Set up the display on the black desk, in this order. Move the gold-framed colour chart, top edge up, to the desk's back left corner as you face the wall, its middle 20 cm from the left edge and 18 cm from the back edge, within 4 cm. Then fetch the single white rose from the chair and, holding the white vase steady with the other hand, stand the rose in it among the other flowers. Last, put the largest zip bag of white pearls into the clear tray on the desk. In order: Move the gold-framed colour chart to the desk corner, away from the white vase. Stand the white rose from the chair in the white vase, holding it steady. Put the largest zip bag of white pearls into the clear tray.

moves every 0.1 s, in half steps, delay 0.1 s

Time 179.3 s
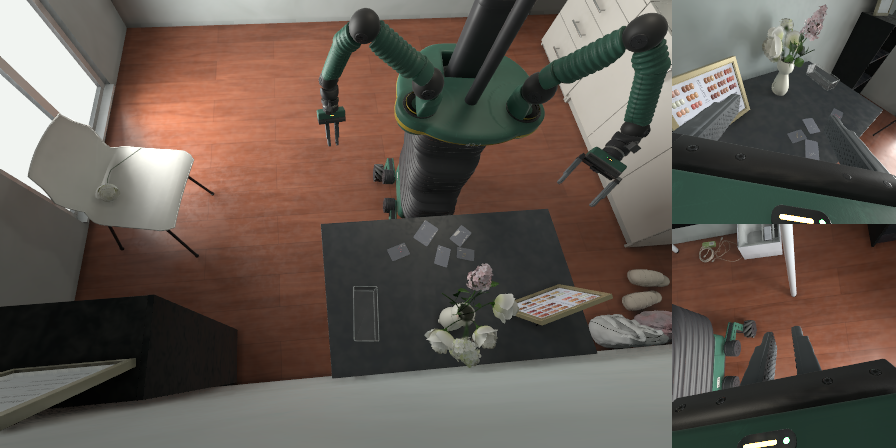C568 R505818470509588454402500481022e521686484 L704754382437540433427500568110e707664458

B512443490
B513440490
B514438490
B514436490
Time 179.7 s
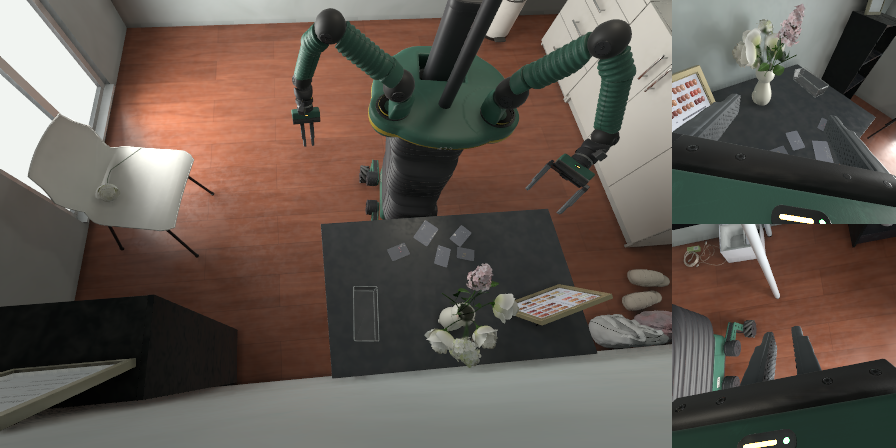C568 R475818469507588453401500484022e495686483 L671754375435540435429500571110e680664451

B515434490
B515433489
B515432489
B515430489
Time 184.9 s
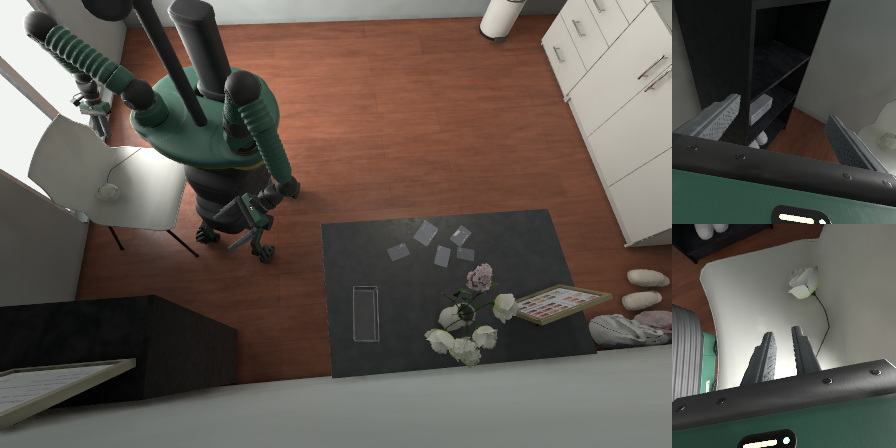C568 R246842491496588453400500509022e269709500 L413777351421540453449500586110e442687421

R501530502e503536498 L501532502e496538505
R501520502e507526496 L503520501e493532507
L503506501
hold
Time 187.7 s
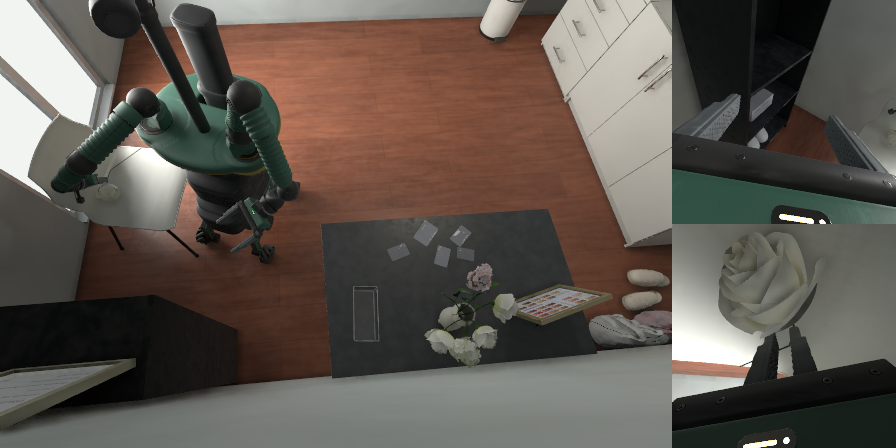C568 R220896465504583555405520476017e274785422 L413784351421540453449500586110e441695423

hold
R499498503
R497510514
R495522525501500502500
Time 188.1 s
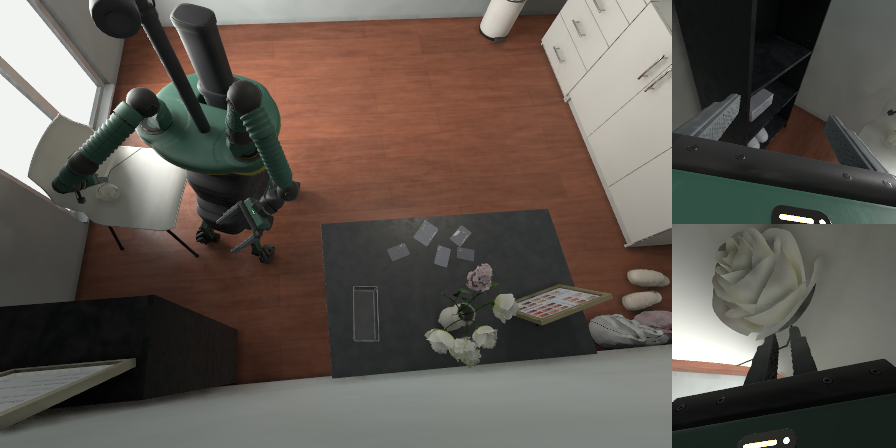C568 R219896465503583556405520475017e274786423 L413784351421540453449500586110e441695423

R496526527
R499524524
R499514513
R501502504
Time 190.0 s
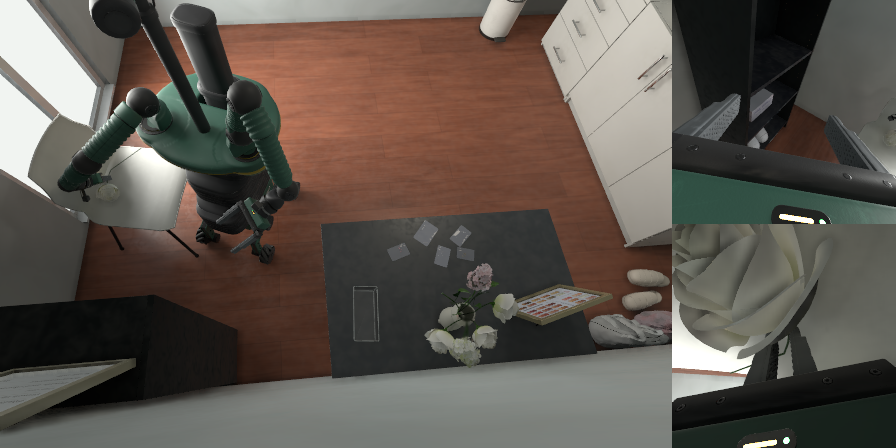C568 R218904472503583556405520476017e272793428 L413784351421540453449500586110e441695423

R502504503499500498500
hold
R501498502500500500500
hold
R501496502500500500483
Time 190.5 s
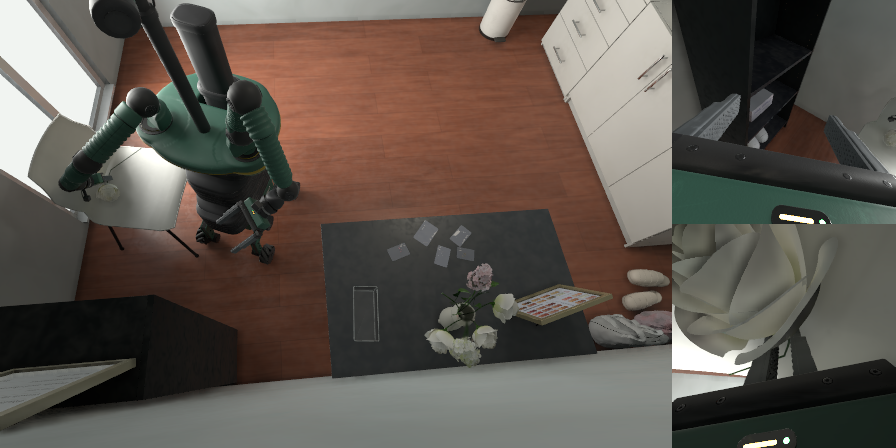C568 R218905472504583556405520476017e271794429 L413784351421540453449500586110e441695423

hold
hold
hold
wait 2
R500498500500500500509
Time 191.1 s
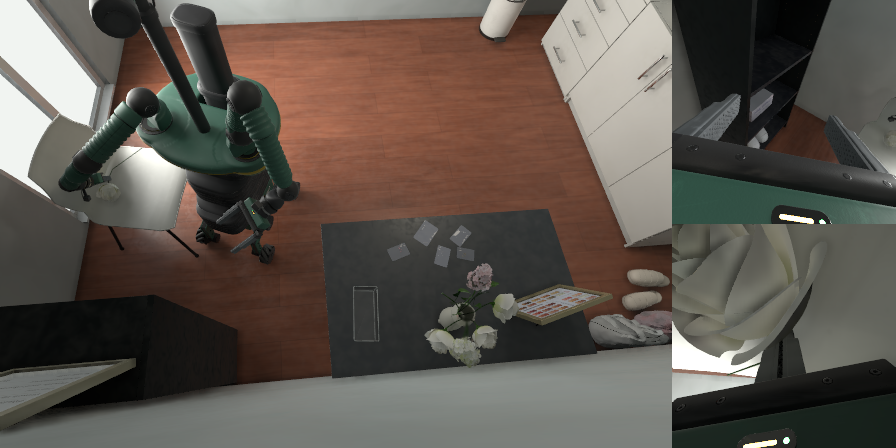C568 R218905473504583556405521476002e271794429 L413784351421540453449500586110e441695423

hold
hold
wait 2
R502494499 L501496502
R502486499e503492498 L501488502e500490500
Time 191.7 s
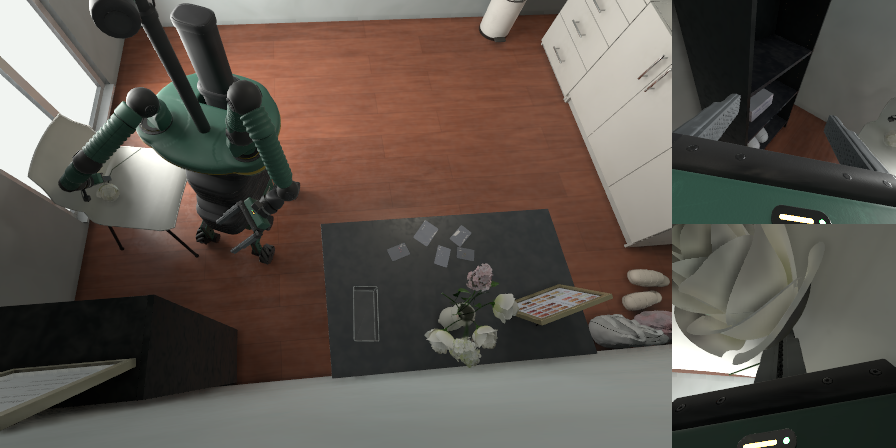C568 R218905472504583556405521476003e271794429 L413784351421540453449500586110e441695423

R501476502e502480499 L501476502e502478499
R501464502e501468502 L503464501e502466499
R501454502e500458500 L503456501e500460500
R501446502e499450496 L501446502e495456503
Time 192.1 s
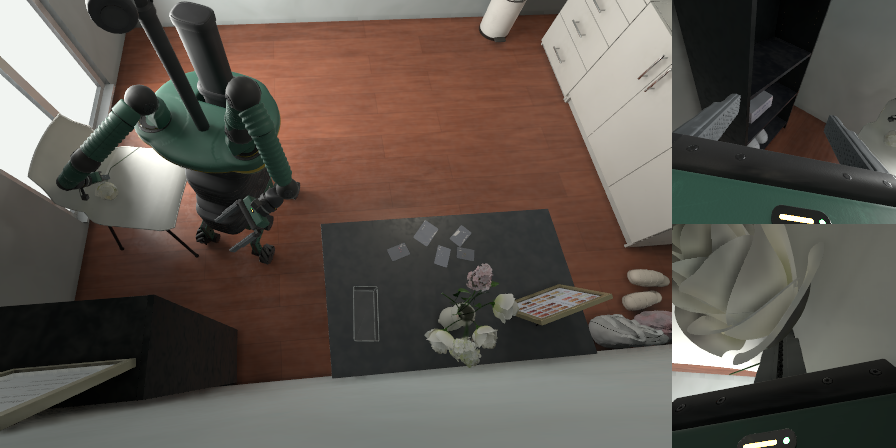C568 R218901472504583556405521476003e272790429 L413780351421540453449500586110e441691423

R501448502e499452496 L501448502e495456503
R500454500e502458499 L502454503e500458500
R501454502e500458500 L501454502e500458500
R503454501e500456500 L501454502e500458500
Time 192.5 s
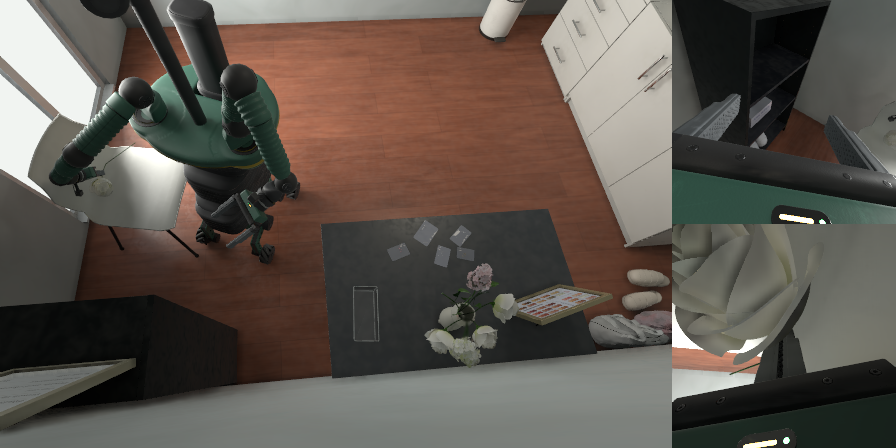C568 R218890472504583556405520476003e272779428 L413769351421540453449500586110e440681424

R503458501e500460500 L501458502e502460496
R501458502e501462502 L503458501e502460496
R501456502e500460500 L503456501e502460499
R501454502e500458500 L502456503e500460500
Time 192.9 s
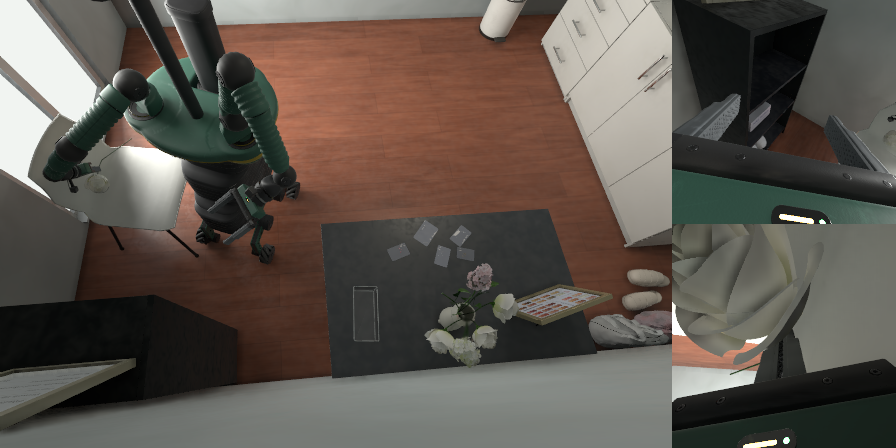C568 R218881472504583556405521476003e272770428 L413760351421540453449500586110e440672424

R501454502e500458500 L502456503e500460500
R500456500e500460500 L501458502e501460497
R501458502e501462502 L501460502e501460497
R501458502e500462500 L501458502e501460497
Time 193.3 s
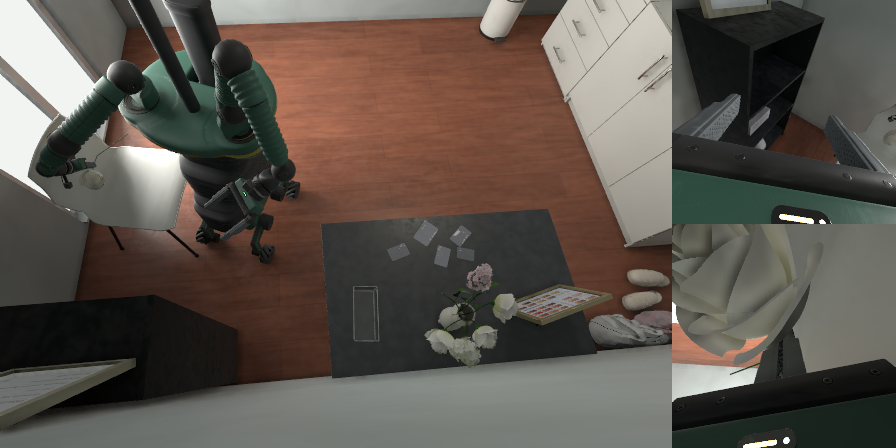C568 R218872472504583556405521476003e271761428 L413751351421540453449500586110e440663424

R501458502e500462500 L503458501e502460499
R503458501e500460500 L503458501e502460499
R503458501e500460500 L502458503e502460499
R500464500e501466504 L502464503e504462495
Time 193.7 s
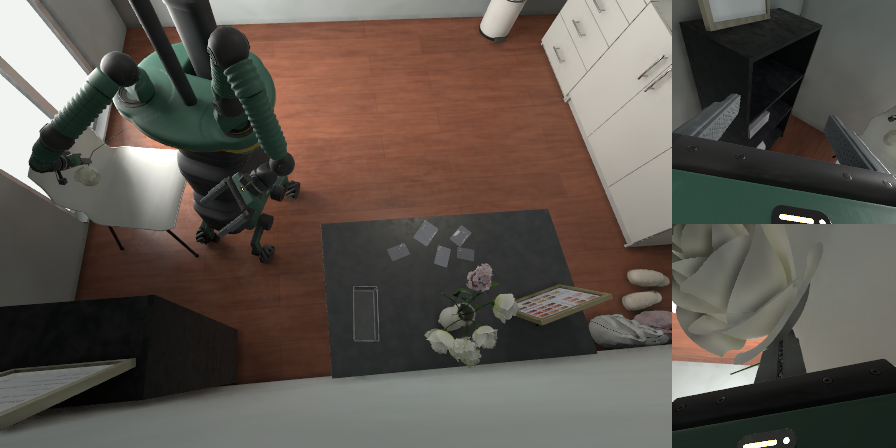C568 R218863472504583556405521476003e272752428 L413742351421540453449500586110e440654424

R501474502e500478507 L501474502e506470491
R501486502e501488504 Le504484492
hold
L503496501
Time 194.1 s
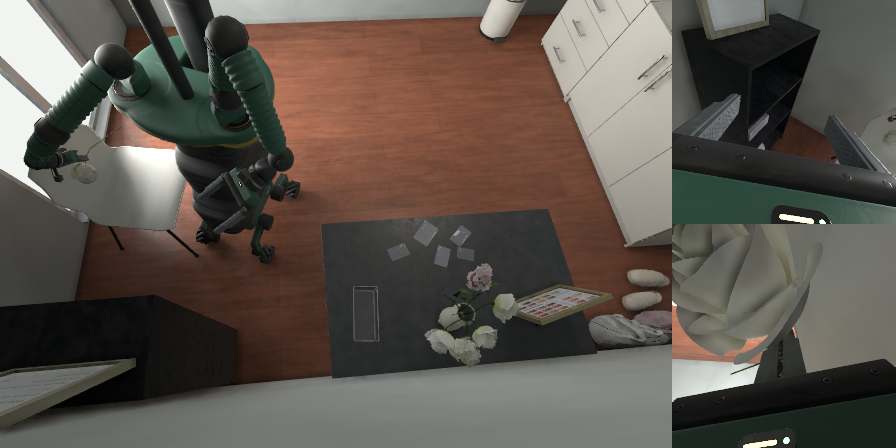C568 R218858472504583556405521476003e271747429 L413737351421540453449500586110e441647423

hold
hold
R504480488494494499500
R508464476489488495500
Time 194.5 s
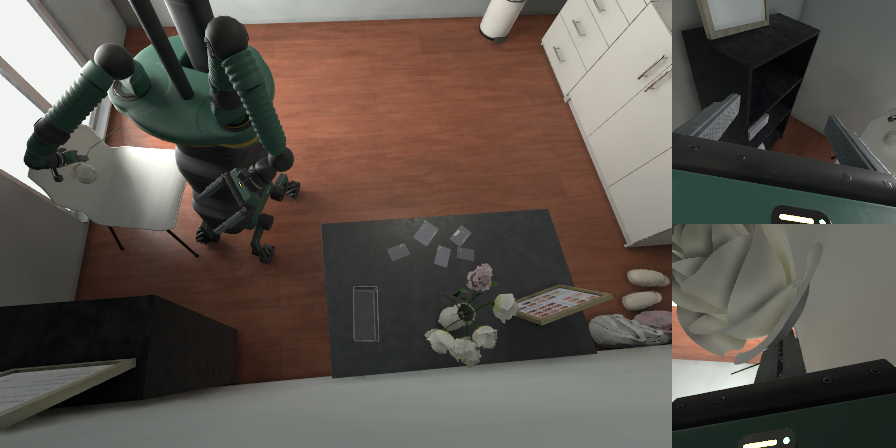C568 R218858472504583556405521476003e271747429 L413737351421540453449500586110e441648423

R512450461483482492500
R517440453479478490500
R519434449478476488500
R519434449477474487500
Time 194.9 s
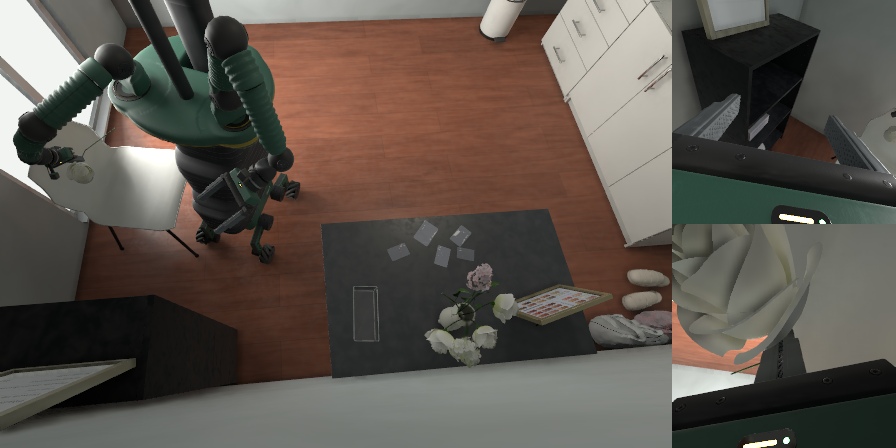C568 R220850466501588548409521464003e272731423 L413737351421540453449500586110e441648423

R517436450477474487500
R517436450477476487500
R517436450477476487500
R517436450475474488500
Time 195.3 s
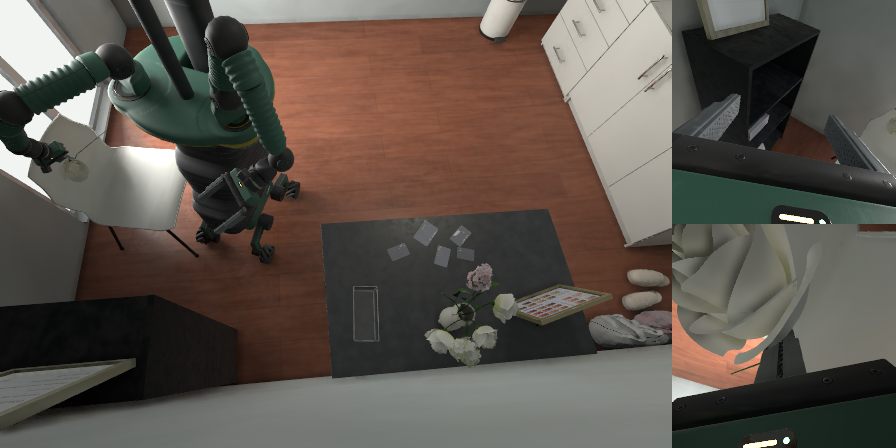C568 R224835453502595530422520441003e270709423 L413737351421540453449500586110e441648423

R518434452476474489500
R518434452478476488500
R521436452477476487500
R524436453477474487500
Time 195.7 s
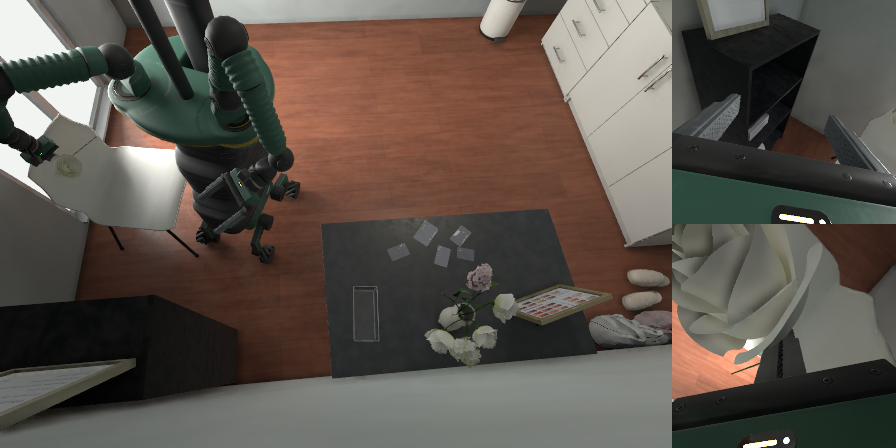C568 R227823443504599516435515426003e270691430 L413737351421540453449500586110e441648423

R528436452475474488500
R531436456475476488500
R533438456477476487500
R536438457477474487500
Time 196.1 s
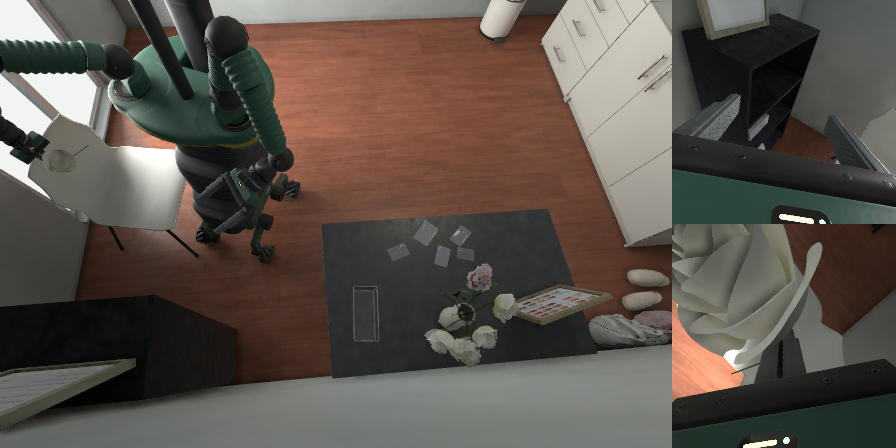C568 R233808431512599498454504411003e272678439 L413737351421540453449500586110e441648423

R539438457475474488500
R542438458475474488500
R546438460477474487500
R547438462477474487500
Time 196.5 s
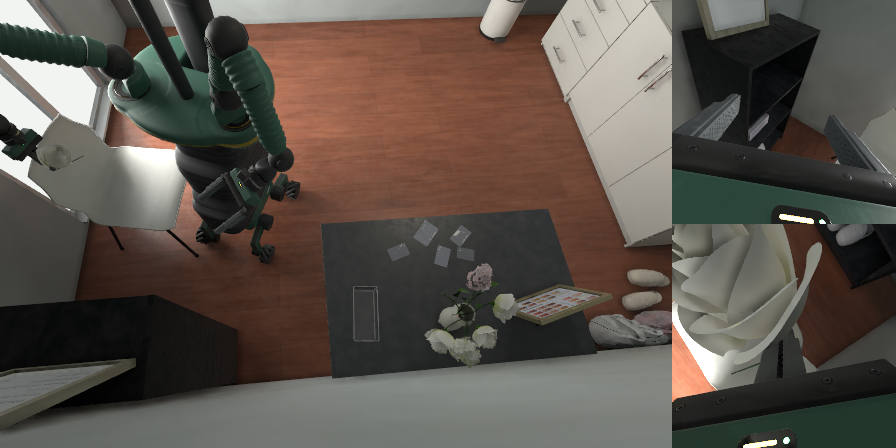C568 R242795421522596484472490404003e274669446 L413737351421540453449500586110e441648423

R550440462477474487500
R552442463477476487500
R554444466477474487500
R556444468475474488500
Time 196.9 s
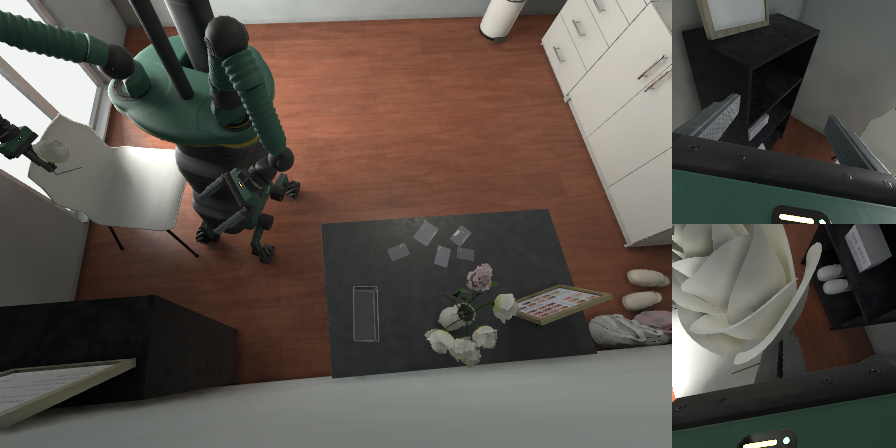C568 R252783413535590473490475404003e277664452 L413737351421540453449500586110e441648423

R558444469474474486500
R561444472476474485500
R561446472477474487500
R562448474477474487500
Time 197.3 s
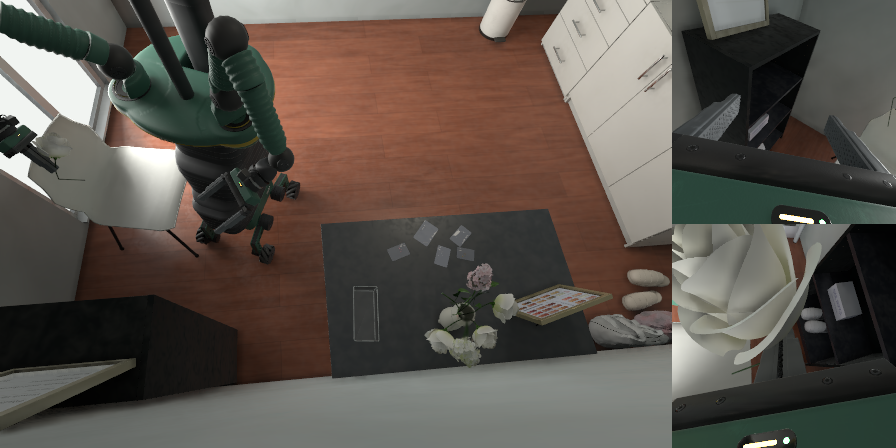C568 R265771405549580466506458409003e279660455 L413737351421540453449500586110e441648423

R564448474475474488500
R564446474475474488500
R564446477478474488500
R564446477478474488500
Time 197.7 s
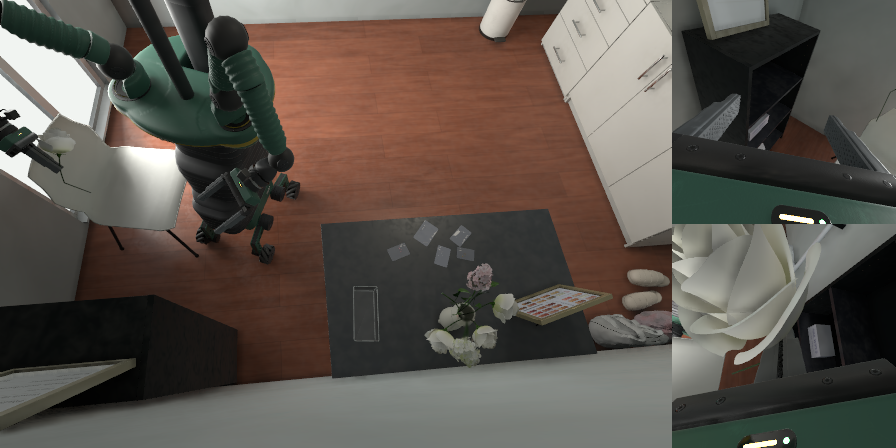C568 R276761400561571464517444419003e282658457 L413737351421540453449500586110e441648423

R566446476475474488500
R566446476475474488500
R563446475477476487500
R559450477478478488500
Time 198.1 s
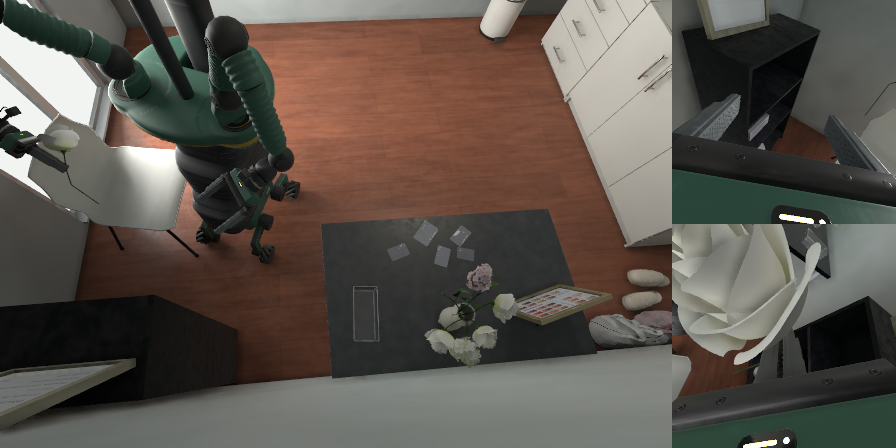C568 R292749394575557466527427437003e284657456 L413737351421540453449500586110e441648423

R548458482482482491500
R534470490488486493500
R518484495
R506492501499498498500
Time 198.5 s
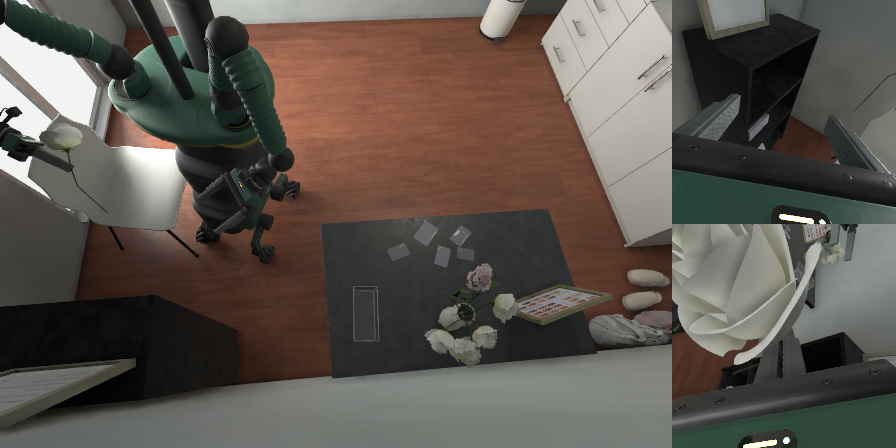C568 R303740389583548470530418451003e285656455 L413737351421540453449500586110e441648423

hold
R499498503
hold
hold
R502498503
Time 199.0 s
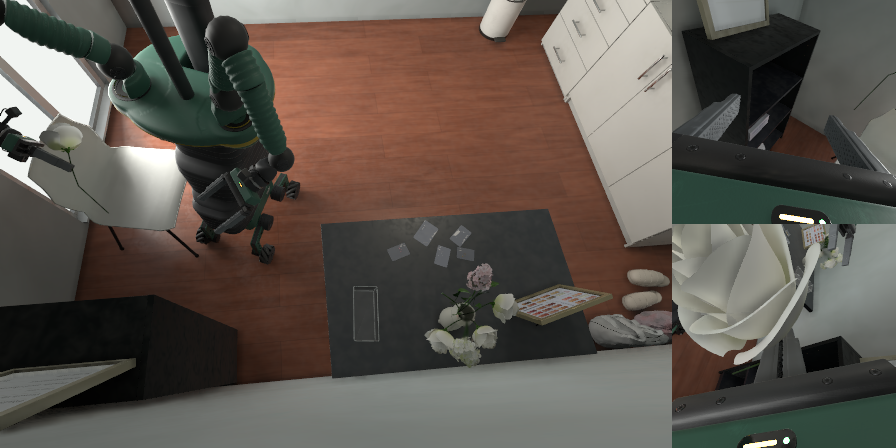C568 R303740389583547471530418452003e284657455 L413737351421540453449500586110e441648423

hold
hold
R499498503
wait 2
B500501500
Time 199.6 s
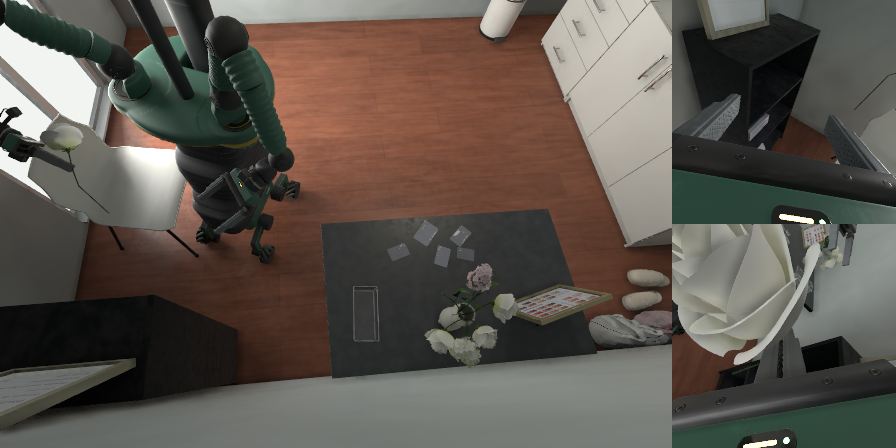C568 R303740389583547471530418452003e284657455 L413737351421540453449500586110e441648423

B499505502
B498511504
B497518505
B495524507
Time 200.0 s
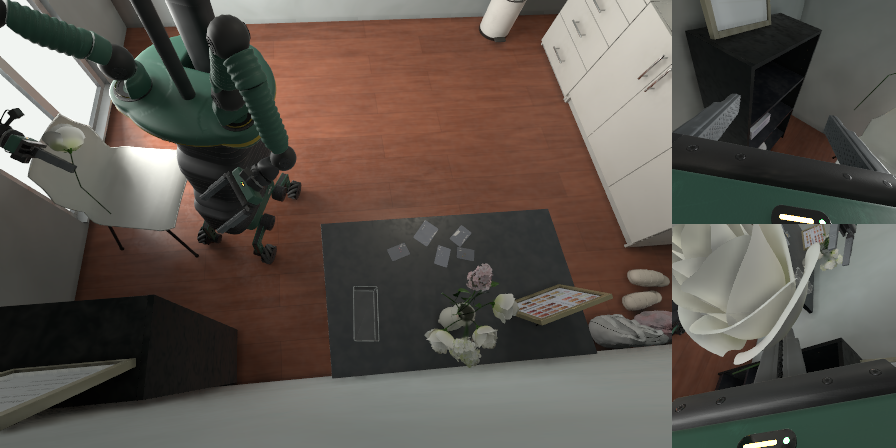C568 R306740389584547472530417452003e287657454 L416736351422540452448500585110e443648423

B494530509
B494535510
B493539512
B491544513
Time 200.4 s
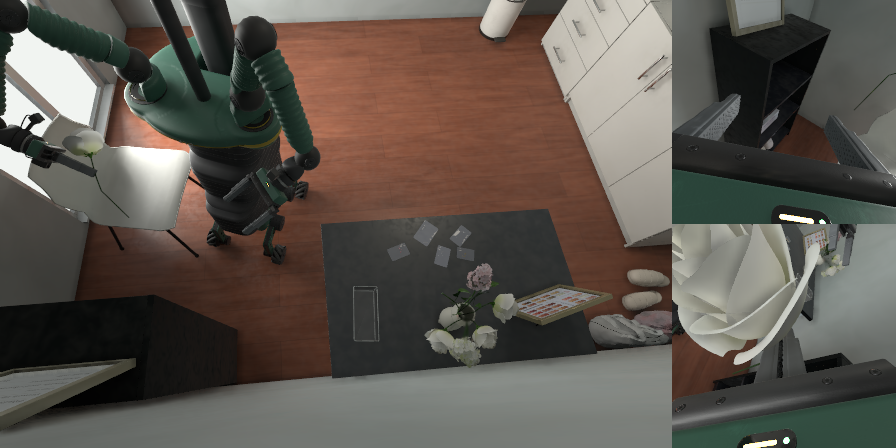C568 R324740385584547474532418453003e301656450 L435737350423540450446500584110e459648423

B490548515
B490552516
L505498504 B489556517
B488560518
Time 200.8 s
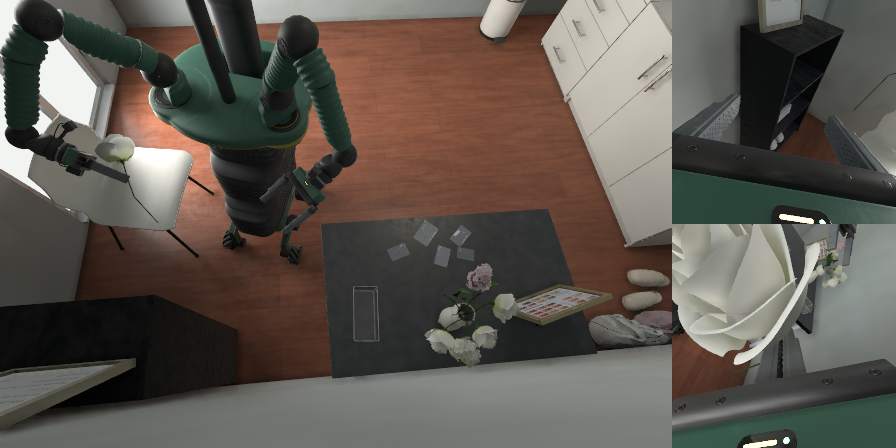C568 R347740381585547478533418454003e324656445 L460737351425540447442500582110e482648425

B487563519
B487565520
B486567521
B486568521
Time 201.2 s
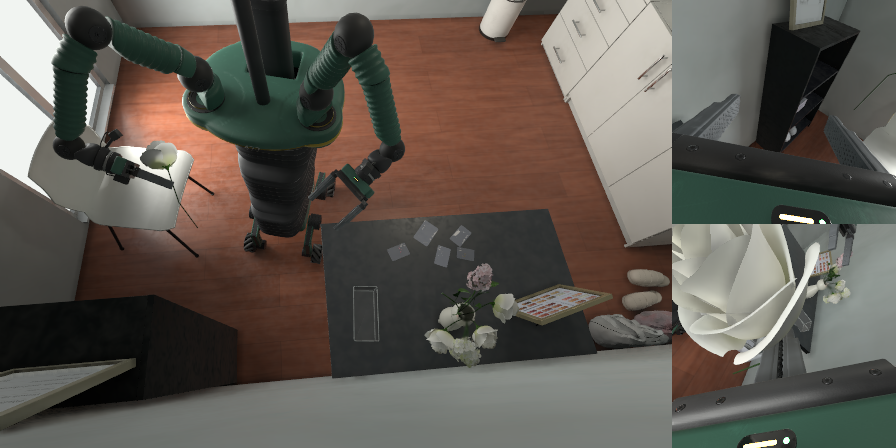C568 R387740376587547484537418457003e355656439 L501737354429540442437500577110e514648428

B486569521
B486569521
B486569521
B486569521
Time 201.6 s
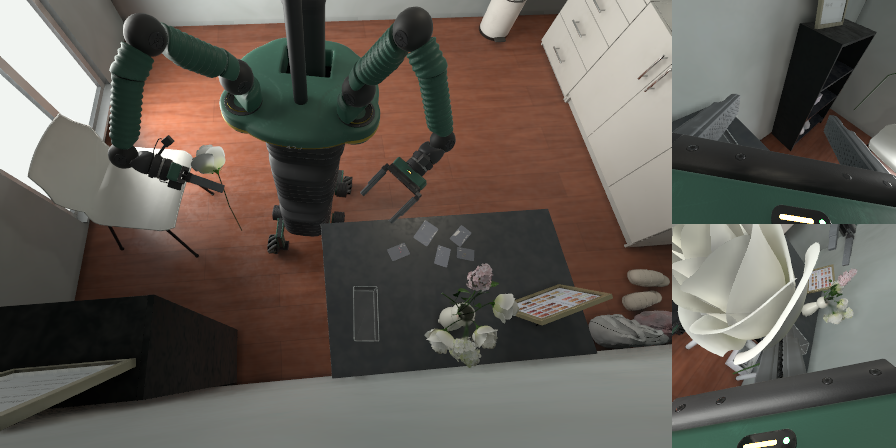C568 R425740374588547489539418459003e389657435 L540737360433540437432500573110e548648435

B487568520
B487566520
B487563520
B488560519
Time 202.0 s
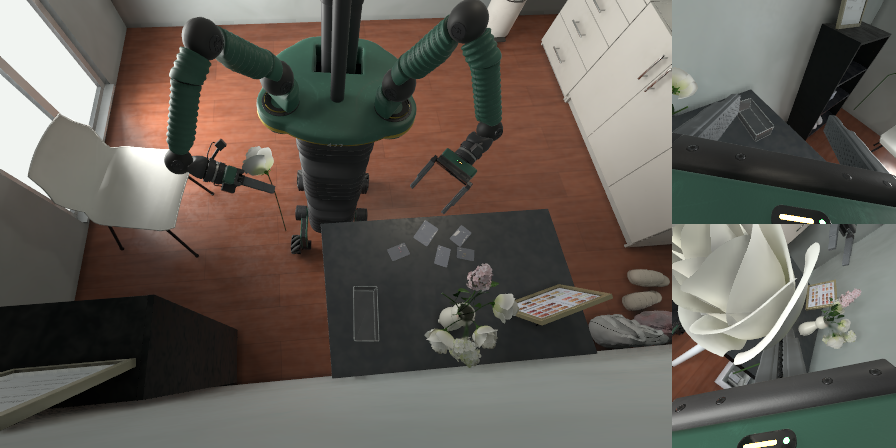C568 R463740374588547495542418462003e422657433 L579737368437540433427500569110e582648443

B489557517
B489554516
B490550515
B491546514
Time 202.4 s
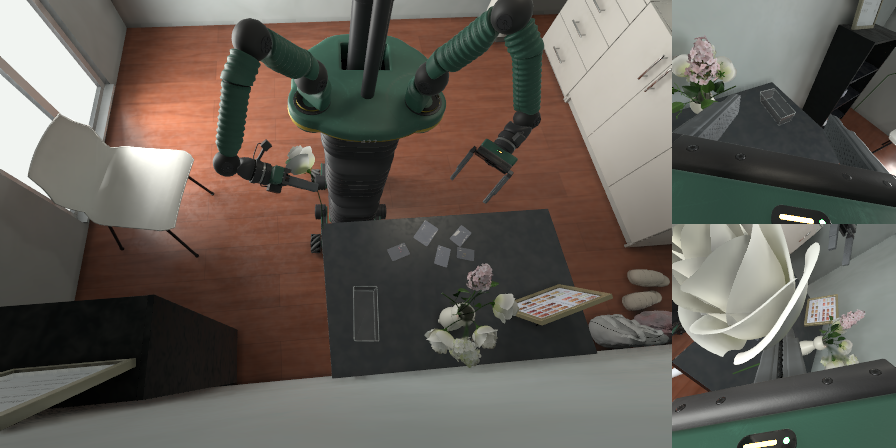C568 R494740377588547500544418464003e451657433 L610737376441540430424500565110e610648452

B492541513
B493536511
B494530509
B495525508
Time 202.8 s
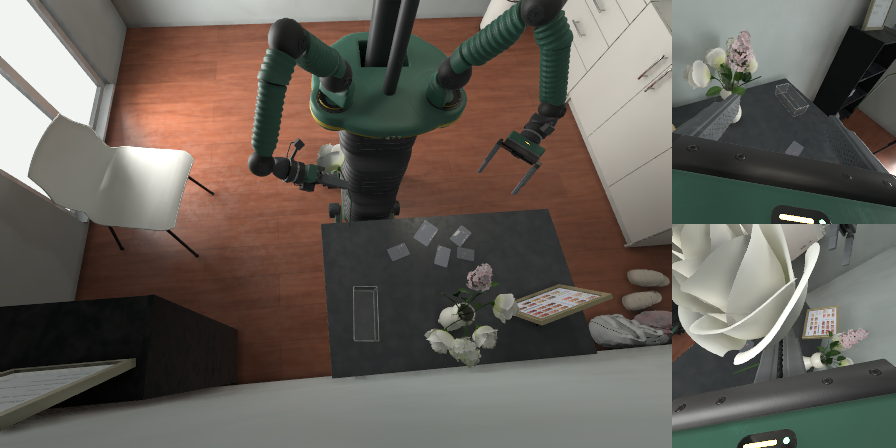C568 R514740379588547503545418466003e472657434 L630737383443540428422500562110e629647459

B496519506
B498514504
B499508502
B501503503
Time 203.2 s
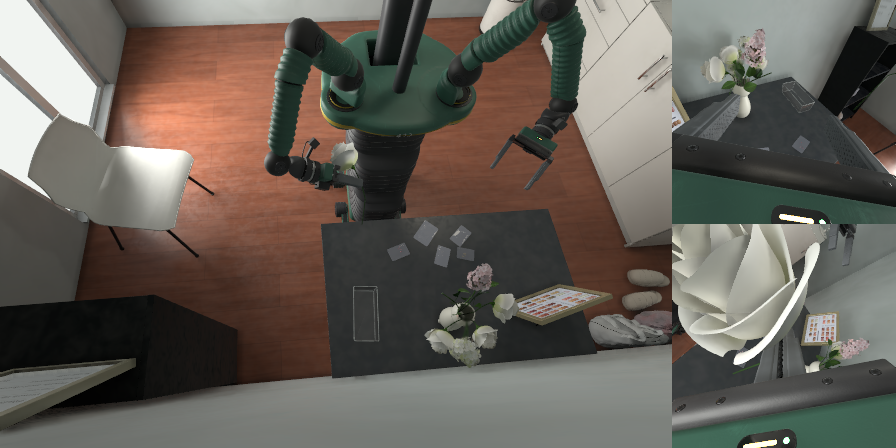C568 R525740381588547504546418467003e482657434 L642737387444540427420500560110e639647463

B510501513
B522502528
B533505542
B542508554
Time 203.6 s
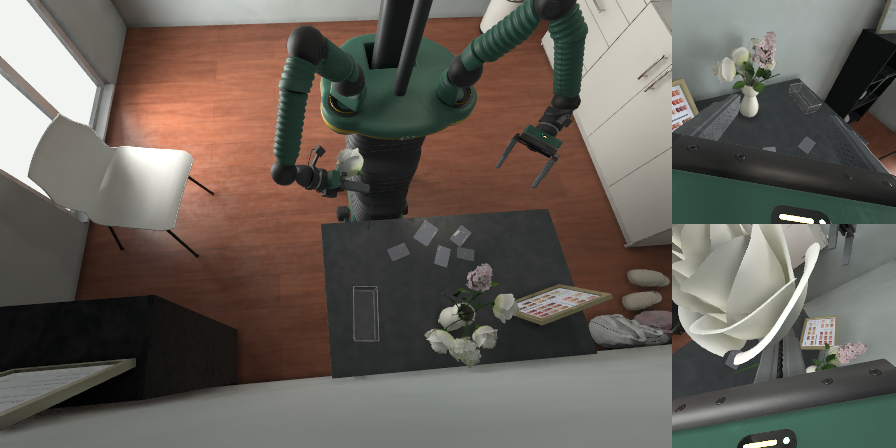C568 R532739374588547509547417470003e486657426 L647736387449540423417501555110e642647462

B549510562
B552510565
B550509564
B545508560
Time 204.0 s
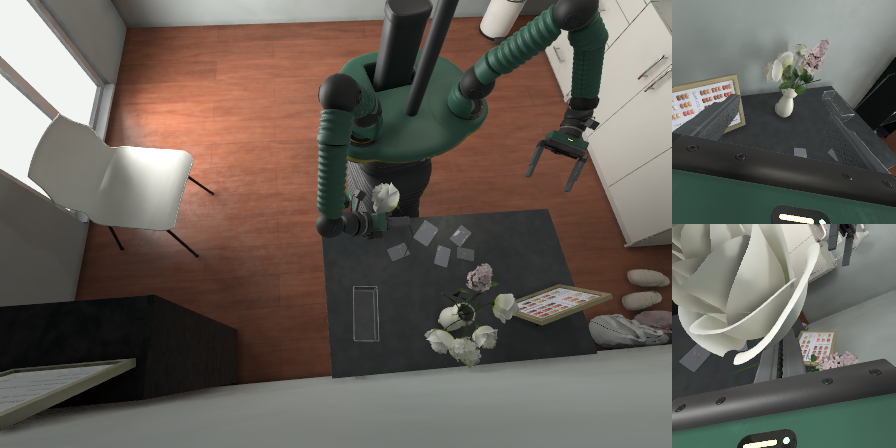C568 R563740347584547527553418479003e506657393 L674737382465540415408500538110e652648457

B538507550
B529505537
B517502522
hold
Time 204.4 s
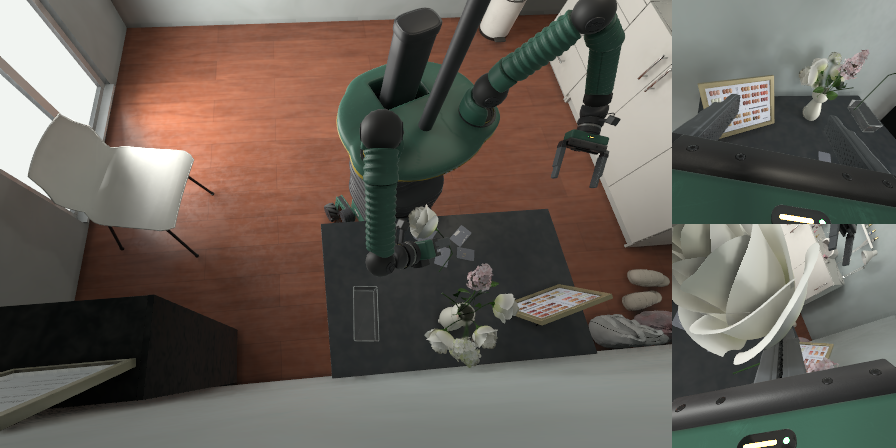C568 R587740335580547538555418486003e527656369 L692737384476540411403500526110e661647455

hold
hold
hold
hold
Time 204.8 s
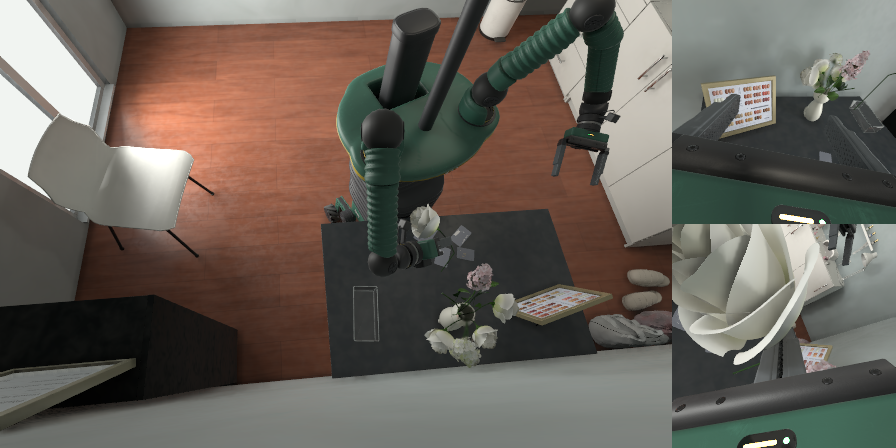C568 R587739335580547538555418487003e528656368 L692736386478540411403500524110e661647455

hold
hold
hold
hold
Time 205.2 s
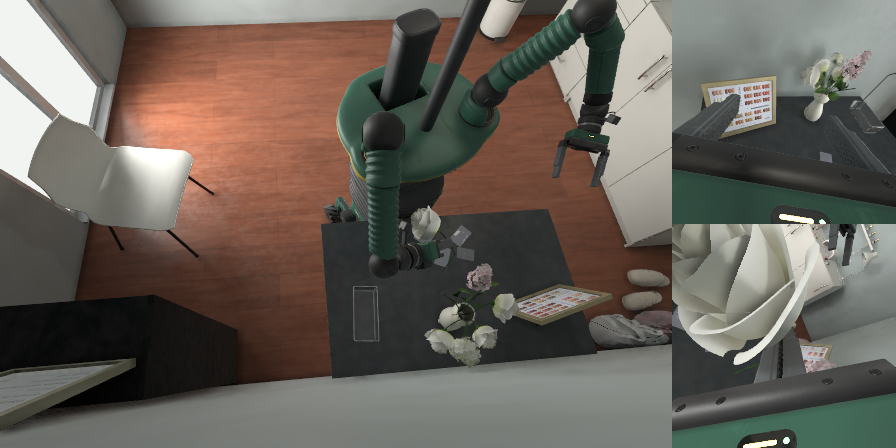C568 R588740334579547538555418487003e528657367 L693737385477540411403500525110e662648455

hold
R496496501 L484508487498500501500
R492494498 L470518472494502502500
R489490498 L454528459492504503500
